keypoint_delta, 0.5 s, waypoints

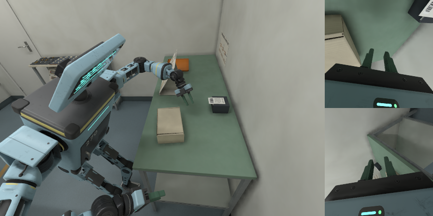R -66 644 235, 79 48 37, -52 85 1, 30. L 132 662 823, 38 79 -49, 88 -47 -8, 30. Base. Camera 802, -5 64 76, 100 8 0

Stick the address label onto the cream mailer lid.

R500500500 L479500539508499509508499503 B503494467
